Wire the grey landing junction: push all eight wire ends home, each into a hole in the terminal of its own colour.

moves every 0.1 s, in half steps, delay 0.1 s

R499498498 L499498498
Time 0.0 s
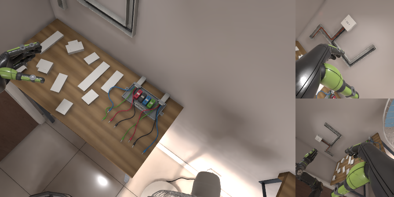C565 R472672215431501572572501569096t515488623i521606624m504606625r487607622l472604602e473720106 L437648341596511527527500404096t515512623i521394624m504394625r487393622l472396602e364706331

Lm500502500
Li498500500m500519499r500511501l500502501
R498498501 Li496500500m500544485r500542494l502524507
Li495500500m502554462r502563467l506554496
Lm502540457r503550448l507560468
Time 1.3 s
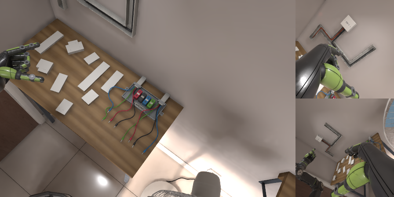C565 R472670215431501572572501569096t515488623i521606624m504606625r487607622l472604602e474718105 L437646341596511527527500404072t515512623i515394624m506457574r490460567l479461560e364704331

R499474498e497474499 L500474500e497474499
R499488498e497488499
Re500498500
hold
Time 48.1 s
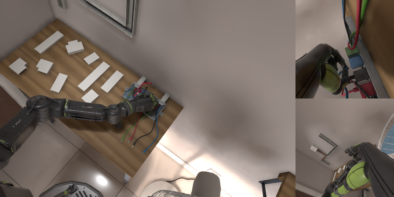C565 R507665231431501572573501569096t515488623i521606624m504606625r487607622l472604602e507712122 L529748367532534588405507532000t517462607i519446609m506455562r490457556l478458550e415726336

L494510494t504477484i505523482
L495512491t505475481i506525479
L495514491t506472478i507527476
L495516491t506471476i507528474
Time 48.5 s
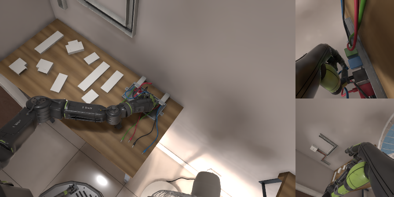C565 R507665231431501572573501569096t515488623i521606624m504606625r487607622l472604602e507712122 L528749367532534589405507532000t517461607i519446609m506455562r490457556l478458550e415726335

L495518491
L496522493i508529473
hold
hold
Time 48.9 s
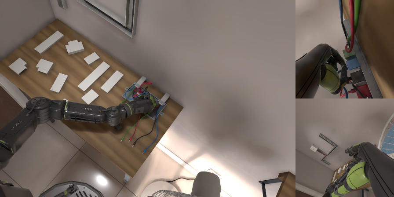C565 R507665231431501572572501569096t515488623i521606624m504606625r487607622l472604602e507712122 L528750366532533589405507532000t515460607i518445610m506455562r490457556l478458550e414727335

hold
L496512498i508529473
L496510498t507477482i506525479m500501502r500500502l501500501
L497506499t505491492i503511491m500501506r500503503l501501503
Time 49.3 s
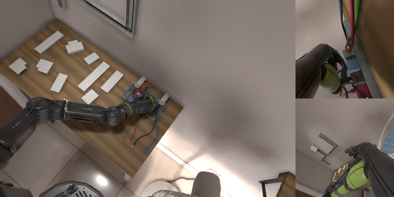C565 R507665231431501572573501569096t515488623i521606624m504606625r487607622l472604602e507712122 L528750366532533589405507532000t515460607i518445610m506455562r490457556l478458550e414727335

L497502499t503505499i500496497m500502508r500502506l501502507
L498500501492500502500t503508501i500493498m500501508r500502508l500502505
L498496501484502505500t502508501i499492499
L499486503478502506500i499495501r500500504l500500502
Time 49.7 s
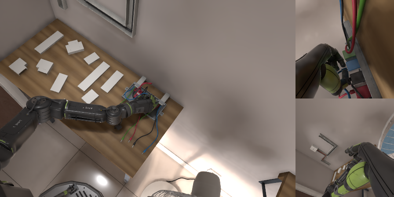C565 R507665231431501573573501569096t515488623i521606624m504606625r487607622l472604602e507712122 L529750366532538587405507532002t518466607i518440607m507457571r490460564l478461557e415726335

L499482503471502511500t500504500i499499501m500500502
L499482503470502512500t500502499l501500502
L499486503469504510500i500501500
L499488503466504509500
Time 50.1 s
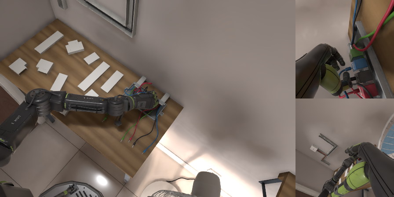C565 R507665231431501573573501569096t515488623i521606624m504606625r487607622l472604602e507712122 L529748366529557577405506532008t518470606i518437608m507457574r490460566l479461559e416718339

L499488503467502511500l500500501
L498492501467502511500t499500501e515458509
L498494501469504510500t500497501i501505500
L499494503469504510500t500496501
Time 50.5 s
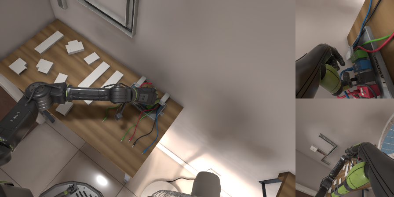C565 R507665231431501573573501569096t515488623i521606624m504606625r487607622l472604602e507712122 L529747367524578558405506532006t518469606i518439608m507457574r490460566l479461560e419707342

L501498502467502511500t500496500i501505500
L500498500466502509500t499497500i500505500
L500496500468504508500t499497500i500505500
L500498500472504508500i500505500
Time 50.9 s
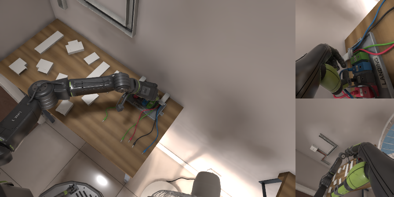C565 R507665231431501572573501569096t515488623i521606624m504606625r487607622l472604602e507713122 L529747367519590539406506532000t518465607i519445608m507457574r490460566l479461560e423705342

L500498500476502507500t500502499i501505499
L498502501i501505498
L498508501497500502500t500495497i501505497
L496516500t501482491i503513490m500500498r500500497l500500498
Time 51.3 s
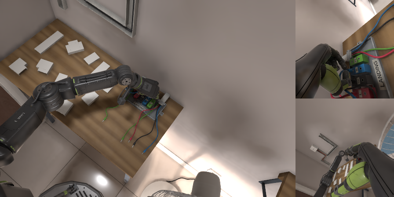C565 R507665231431501573573501569096t515488623i521606624m504606625r487607622l472604602e507713122 L529748367516595526406507532000t518466606i520450608m507457574r490460566l479461560e428704340

L496524500t503473483i505521481m500500497l501500497
L497532502t504472479i506524478m500500497r500500497
L496542505m500500497r500500497l501499497
L494550506499500503500t504473480i506524479m500500497r500500497
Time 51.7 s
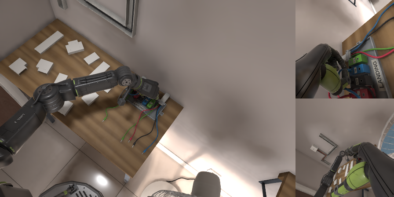C565 R507665231431501572573501569096t515488623i521606624m504606625r487607622l472604602e507712122 L530749366517595526406508532000t518462604i520450606m507457571r490460563l479461557e429705339

L493556507t504473481m500500497r500500497l500500498
L494550509m500500497r500500497l500500498
Lt504474481m500500497l500500498
Li506525480m500500497r500499497l500499498
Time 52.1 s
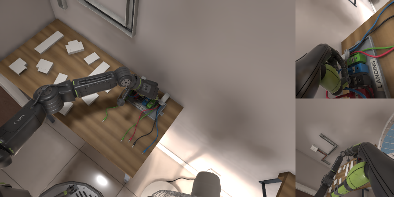C565 R506665230431501572572501569096t515488623i521606624m504606625r487607622l472604602e507712122 L529750366518595526406509532000t518461604i520449605m507457567r490460559l479460554e429706339

L494548509m500500497l500499498
Lm500499498
Lm500499498r499499499l500499499
Lm500499499
Lr499498499
Lt504475482i506524481
L494540506t503481488i504517488m500500502r500500502l500501501
L494530506t500495499i500502498m500501504r500502506l501503503
